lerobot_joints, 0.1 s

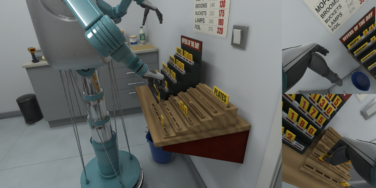R joints 35 51 -92 113 -10 -67 100, 346 -221 98, 9 -1 -100, 99 -10 9, 0, tips 15 39 124, 16 54 126, 7 44 67. L joints 48 46 -38 129 43 -101 53, 432 221 397, 0 0 -100, -100 0 0, 96, tips 15 12 123, 21 -106 124, 4 -106 125. Torso joints 542. Base. Camera 164 -1015 479, 11 90 -42, 98 -16 -9
{"right_j1.pos": 35.4, "right_j2.pos": 50.8, "right_j3.pos": -92.2, "right_j4.pos": 113.0, "right_j5.pos": -9.8, "right_j6.pos": -66.5, "right_j7.pos": 100.3, "right_grip.pos": 0, "right_thumb_x.pos": 15.5, "right_thumb_y.pos": 38.8, "right_thumb_z.pos": 124.2, "right_index_x.pos": 16.3, "right_index_y.pos": 53.7, "right_index_z.pos": 125.6, "right_middle_x.pos": 6.6, "right_middle_y.pos": 43.6, "right_middle_z.pos": 66.6, "left_j1.pos": 47.7, "left_j2.pos": 46.3, "left_j3.pos": -38.4, "left_j4.pos": 128.8, "left_j5.pos": 42.6, "left_j6.pos": -100.9, "left_j7.pos": 53.3, "left_grip.pos": 100, "left_thumb_x.pos": 15.2, "left_thumb_y.pos": 12.0, "left_thumb_z.pos": 123.1, "left_index_x.pos": 21.2, "left_index_y.pos": -105.7, "left_index_z.pos": 124.2, "left_middle_x.pos": 4.1, "left_middle_y.pos": -106.2, "left_middle_z.pos": 125.3, "t1.pos": 542.2, "forward.pos": 0.0, "left.pos": 0.0, "turn_left.pos": 0.0}

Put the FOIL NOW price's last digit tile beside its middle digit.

{"right_j1.pos": 36.2, "right_j2.pos": 41.1, "right_j3.pos": -91.5, "right_j4.pos": 109.4, "right_j5.pos": -7.9, "right_j6.pos": -72.5, "right_j7.pos": 98.3, "right_grip.pos": 0, "right_thumb_x.pos": 16.1, "right_thumb_y.pos": 43.8, "right_thumb_z.pos": 122.7, "right_index_x.pos": 17.3, "right_index_y.pos": 47.9, "right_index_z.pos": 123.7, "right_middle_x.pos": 6.6, "right_middle_y.pos": 43.6, "right_middle_z.pos": 65.6, "left_j1.pos": 47.7, "left_j2.pos": 46.3, "left_j3.pos": -38.3, "left_j4.pos": 128.9, "left_j5.pos": 42.7, "left_j6.pos": -100.9, "left_j7.pos": 53.3, "left_grip.pos": 100, "left_thumb_x.pos": 15.2, "left_thumb_y.pos": 12.0, "left_thumb_z.pos": 123.1, "left_index_x.pos": 21.2, "left_index_y.pos": -105.7, "left_index_z.pos": 124.2, "left_middle_x.pos": 4.1, "left_middle_y.pos": -106.2, "left_middle_z.pos": 125.3, "t1.pos": 541.8, "forward.pos": 0.0, "left.pos": 0.0, "turn_left.pos": 0.0}
